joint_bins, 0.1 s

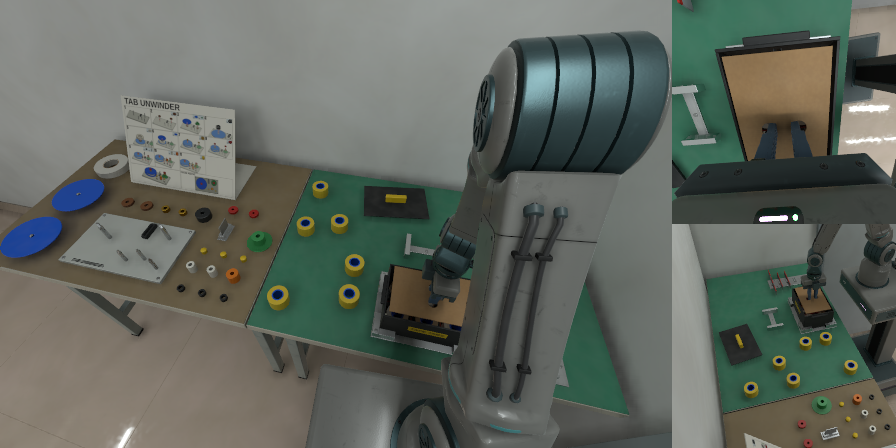R joints -17 22 -21 141 24 20 69, 375 -10 912, 0 0 -100, -100 6 0, 19. Torso joints 563. Base. Camera 0 163 1570, 64 11 -76, 17 -99 0

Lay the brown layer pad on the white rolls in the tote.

131 131 132 128 131 125 125 40 128 128 128 128
